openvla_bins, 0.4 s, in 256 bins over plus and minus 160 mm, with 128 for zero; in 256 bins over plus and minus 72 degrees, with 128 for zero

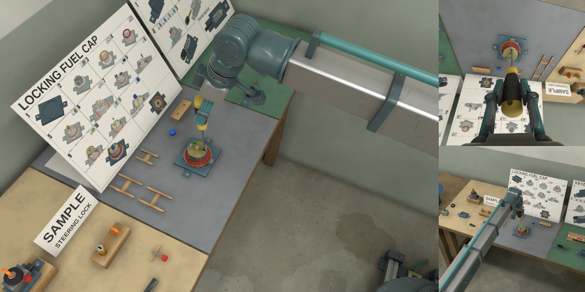R -38 -78 822, -31 48 82, -24 79 -56, 32. Base. Camera 828, 1 -58 -81

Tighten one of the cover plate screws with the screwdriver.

127 128 128 127 176 196 52 128 128 128
